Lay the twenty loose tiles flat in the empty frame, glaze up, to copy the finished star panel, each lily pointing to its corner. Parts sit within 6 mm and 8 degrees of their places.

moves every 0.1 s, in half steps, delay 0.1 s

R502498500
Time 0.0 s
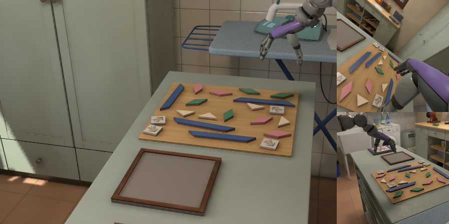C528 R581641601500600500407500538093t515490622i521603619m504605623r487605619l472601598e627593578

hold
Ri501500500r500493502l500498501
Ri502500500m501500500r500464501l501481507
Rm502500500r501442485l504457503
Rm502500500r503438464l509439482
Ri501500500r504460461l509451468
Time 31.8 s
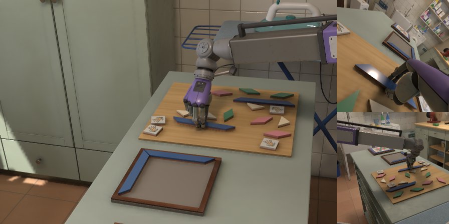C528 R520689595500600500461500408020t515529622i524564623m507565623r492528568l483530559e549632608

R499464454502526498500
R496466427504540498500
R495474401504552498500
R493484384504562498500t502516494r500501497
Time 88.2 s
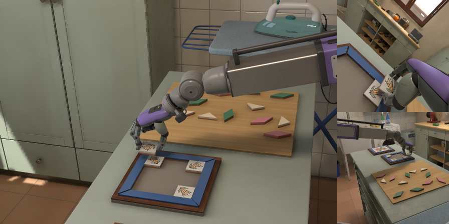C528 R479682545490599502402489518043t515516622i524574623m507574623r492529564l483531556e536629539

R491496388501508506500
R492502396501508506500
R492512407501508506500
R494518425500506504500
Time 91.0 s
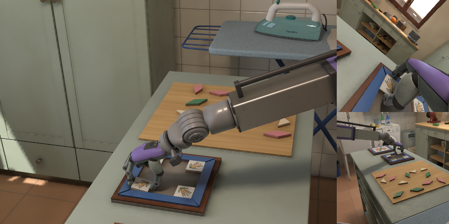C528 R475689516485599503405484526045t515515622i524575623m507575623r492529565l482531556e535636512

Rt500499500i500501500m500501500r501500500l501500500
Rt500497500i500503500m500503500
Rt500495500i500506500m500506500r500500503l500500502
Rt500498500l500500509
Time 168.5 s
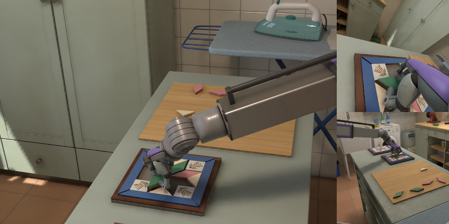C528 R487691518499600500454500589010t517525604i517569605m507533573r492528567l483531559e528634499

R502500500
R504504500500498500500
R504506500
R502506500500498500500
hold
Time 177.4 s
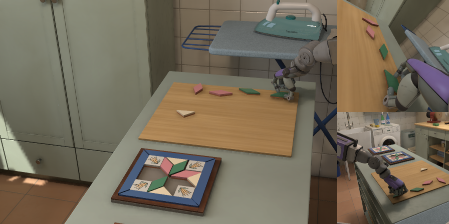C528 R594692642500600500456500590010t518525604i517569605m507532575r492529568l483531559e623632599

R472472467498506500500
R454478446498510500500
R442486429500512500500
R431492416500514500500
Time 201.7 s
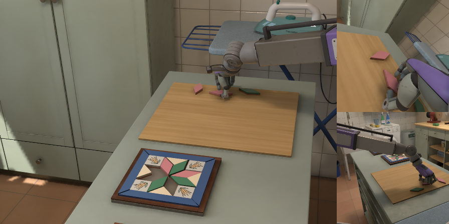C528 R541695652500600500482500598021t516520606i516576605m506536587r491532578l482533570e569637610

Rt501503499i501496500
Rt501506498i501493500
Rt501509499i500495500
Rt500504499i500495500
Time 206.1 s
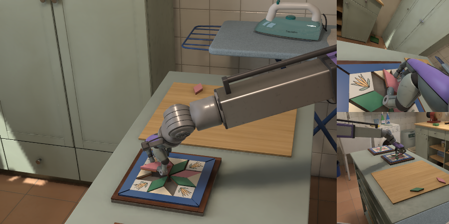C528 R484690528499600500454499589010t518525605i518569605m507532572r492529566l483531558e525633508

R494506481
R499500494
hold
hold
hold
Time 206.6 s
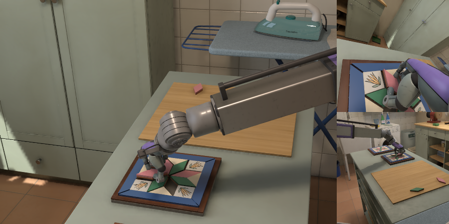C528 R483691525499600500453500588010t518525605i518569605m507532572r492529566l483531558e524634506

R504500502500498502500
R504504504
R504506504498498502500
R502506502
R500504498
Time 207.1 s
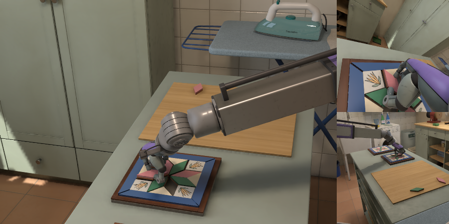C528 R483692526498600499452500587010t518525605i518569605m507532572r492529566l483531558e525635507

R498502496
hold
Rt500503498i500497499
R502496500t500501500i500499500r500500499
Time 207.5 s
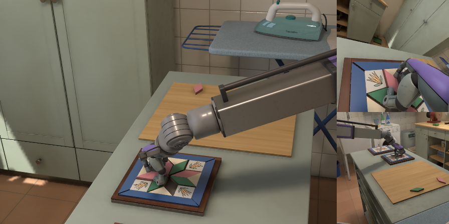C528 R483693525498600499452500587010t518525605i518569605m507532572r492529566l483531558e525636506

Rt500499500i500501500r500500499
Rr499500500
Rt500499500i500501500r499500500
Rt500498500i500502500m500500502r500500501l500500501
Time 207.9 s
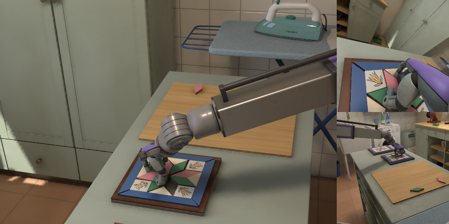C528 R483692525498600499452500587011t518525605i518570605m507532572r492529566l483531558e525636506

Rt499496501i499505500m500501505r500500503l500500502
Ri499505500
Ri499505500r500501503l500500502
Rl500500502
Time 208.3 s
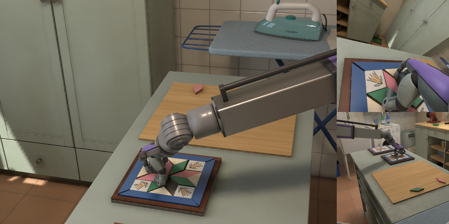C528 R483692525498600499452500587018t517521605i517574605m507533577r492529569l483530560e525635506

Rl500500502
hold
R502490502
R502476502
R503466508i500499500m500501503r500500502l500501502
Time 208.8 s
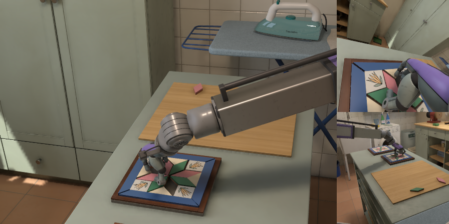C528 R483691525498600499451500587019t517520606i517576605m507533577r492530571l482530562e525634506

R508466519t500501499m499502506r499501503l500501506
R515474542502498500500t500499500i499500500m499502507r499500505
R522484569502494500500i500501500m499502506r500501503l500501502
R528494592500492500500r500501503l500501502
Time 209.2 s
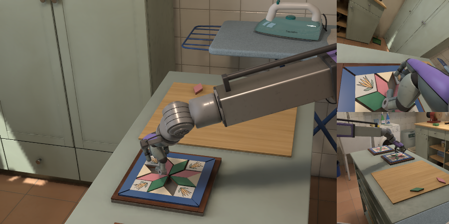C528 R485686532498600500450500587020t517520605i516576605m506535584r491530576l482531567e528630512

R532498606500490500500m500501502l500501502
R534498612500490500500l500501504
R535498617500490500500r500500501
R535498617500492500500m500500501
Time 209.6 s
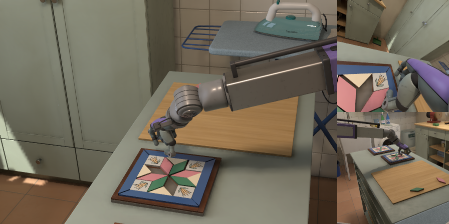C528 R491686554499600499444500583022t517520606i517576605m506536586r491532578l482532570e535630532

R535498615502492500500
R535498615502490500500
R537498617502490500500
R535498617500490500500
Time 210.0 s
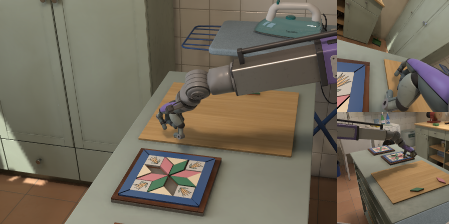C528 R497686577499600499439500579022t517520606i517576605m506536587r491532578l482532570e541630552

R535496615500492500500
R535496615500492500500
R535498615502490500500
R535498615502490500500
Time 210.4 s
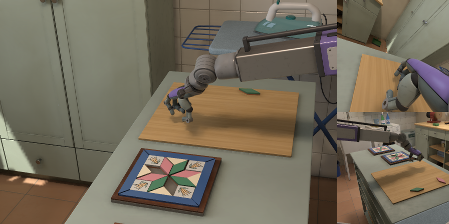C528 R503686600500600499434501575022t517520606i517576605m506536587r491532578l482532570e548629573

R535498615502492500500
R535498615502492500500
R535498615500490500500
R535496615500490500500
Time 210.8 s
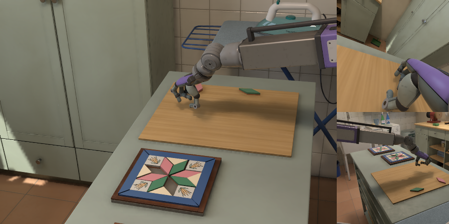C528 R510686622500600499429500570022t517520606i517576605m506536587r491532578l482532570e553630594

R535496615502490500500
R535498615502492500500
R535498615502492500500
R534504609500492500500
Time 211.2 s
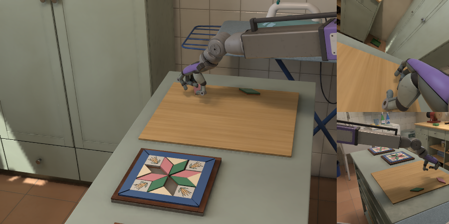C528 R516686645500600500425500566022t517520606i517576605m506536587r491532578l482532570e559630615

R531514598500492500500
R525522579500494500500
R518518554502496502500
R511510531
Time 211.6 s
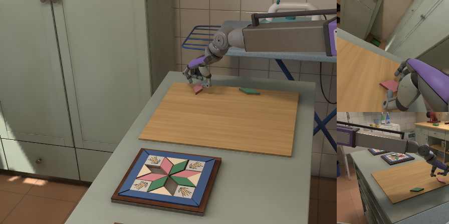C528 R520690661500600499422500562022t517520606i517576605m506536587r491532578l482532570e562633630

R507502513
hold
hold
hold
R500504498500498498500
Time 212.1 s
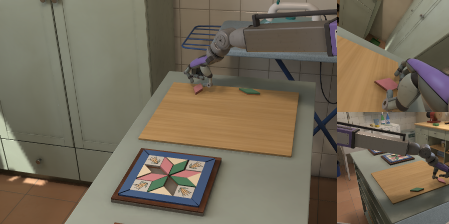C528 R521690663499600500422500562022t517520606i517576605m506536587r491532578l482532570e563634632

R498512498
R500522498
R500524498
R502516498
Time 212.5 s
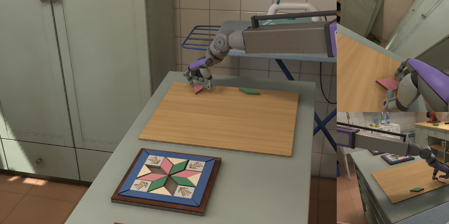C528 R521693663500600500421500561022t517520606i517576605m506536587r491532578l482532570e562637632

hold
hold
Rt500502499i500498500
Rt500505498i500495500
Rt501508499i501491500
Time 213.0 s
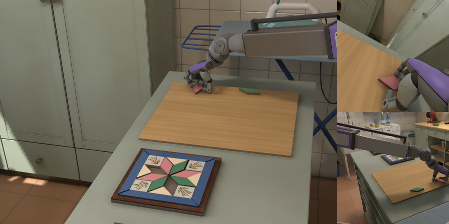C528 R521695663500600500421500561020t517521605i517576605m506536587r491532578l482532570e562638632

Rt500505499i500495500
Rt500503500i500495500
Rt499499500i500498499
Rt500502499i501496498m500499497r500499496l501499498
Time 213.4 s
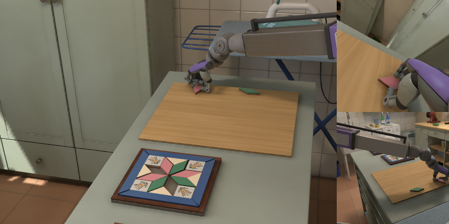C528 R521695663500600500421500561013t517525604i517570606m506536587r491532578l482532570e562638632

Ri501496498m500498496l501499496
Rt501504498i501495498m500498496r500499496l502499496
Rm500498496r500499496l502499496
Rt500504499m500498496r500499496l501499496
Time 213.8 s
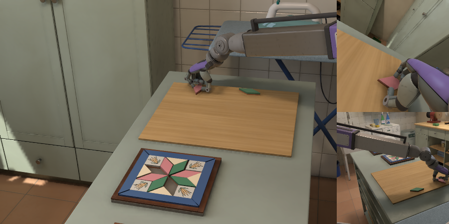C528 R521695663500600500421500561011t518525604i518569605m506534582r492530574l483531566e562638632

Rm500499496r500499496l501499496
Rm501499496r500499496
Rm501499496r500499496l501500498
R502492500
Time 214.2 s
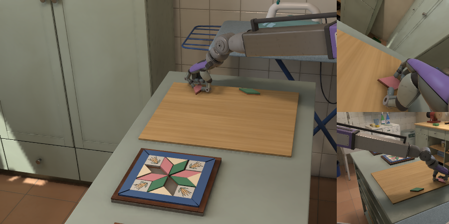C528 R521695663500600500421500561010t517525604i518569605m507532577r492529570l484530561e562638632

R502478500m500500497r500499496l500501499
R499468492
R497464477500498500500
R493470453500496500500m500501498r500500497l501500500
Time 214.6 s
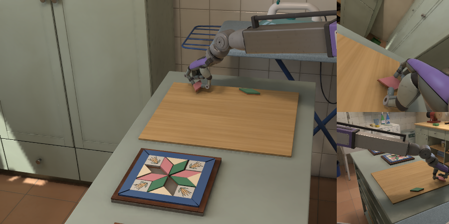C528 R520690661500600500421500561010t517525604i518569605m507532574r492528568l483531560e562634630

R488474428500494500500
R485482406500494500500
R480490389500492500500
R479496379500492500500
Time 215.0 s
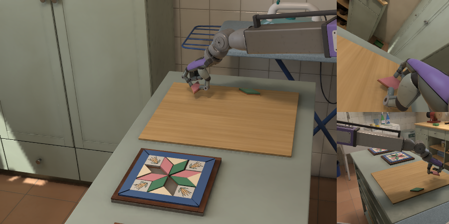C528 R517687644500600500418500558011t517525604i518569605m507533573r492528567l483531559e561630616

R478498377500490500500
R479498379498490500500
R480500377498490500500
R480500377498492500500
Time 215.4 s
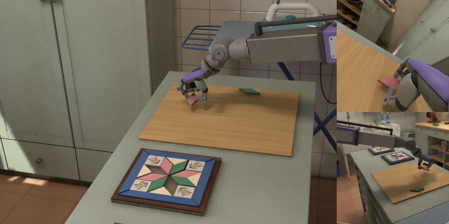C528 R513687620501600500415500552010t517525604i518569605m507533573r492528567l483531559e559630595

R479498379500492500500
R479498379498490500500
R479498379498490502500
R477498379498490502500
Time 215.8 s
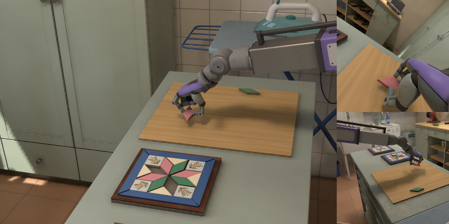C528 R509687596500600500412500547010t517525604i518569605m507533573r492528567l483531559e557630576

R478498377500490500500
R478498377500490500500
R480498377498490500500
R479496381498492500500
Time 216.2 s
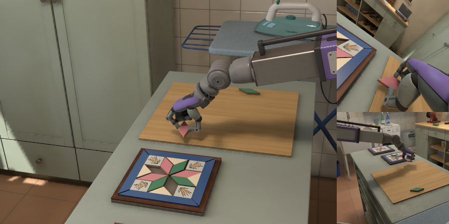C528 R505687571500600501409500541010t517525604i518569605m507533573r492528567l483531559e555630556

R479496379498492500500
R479498379498490502500t501504498i500496499r499501498
R479498379498490502500
R478498377498490500500
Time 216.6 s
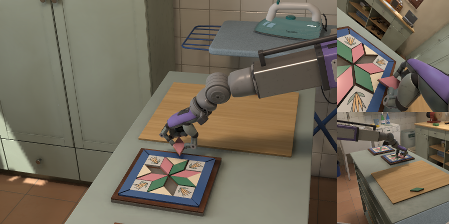C528 R501687547500600500407500536010t518525604i517569605m507533573r492529567l483531559e552630538

R477498379500490500500
R479502385498492500500
R483512397498492500500
R487516418498494500500
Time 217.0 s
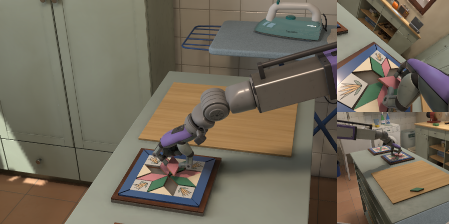C528 R496688524501600501405500530010t518526604i517569605m507533573r492529567l483531559e548631520

R491516441
R496510465498498502500
R500504486
R502498498500498500500
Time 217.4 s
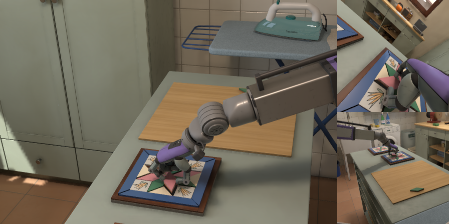C528 R495691516500600500404500529010t518526604i517569605m507533573r492529567l483531559e547633513

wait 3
R502498502
hold
R502498504
hold
hold
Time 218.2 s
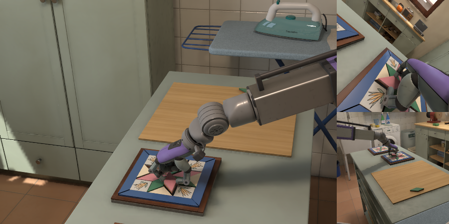C528 R495690516501600500404500528010t518526604i517569605m507533573r492529567l483531559e547633514

hold
R502502500500498502500
R502506500498498502500
R504508500498498502500
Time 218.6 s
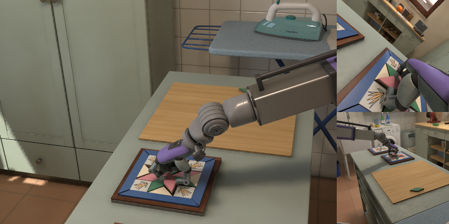C528 R495691516500600500404500527010t518526604i517569605m507533573r492529567l483531559e547634514

R502506500
R502504500
Rt499503498i500496499
R502498502t500501500i500499500r500500499l500500501
